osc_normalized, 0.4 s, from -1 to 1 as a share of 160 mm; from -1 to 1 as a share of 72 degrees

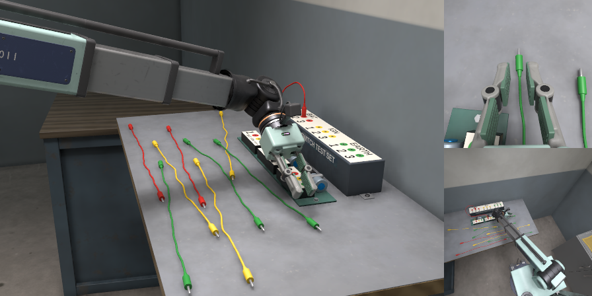R 730 8 61, 10 -81 -58, -99 -12 0, 19. Base. Camera 343 -805 478, 25 90 -35, 96 -27 0

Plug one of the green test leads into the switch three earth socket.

[0.001, 0.006, -0.008, -0.005, 0.001, -0.001, 0.61, 0.000, 0.000, 0.000]
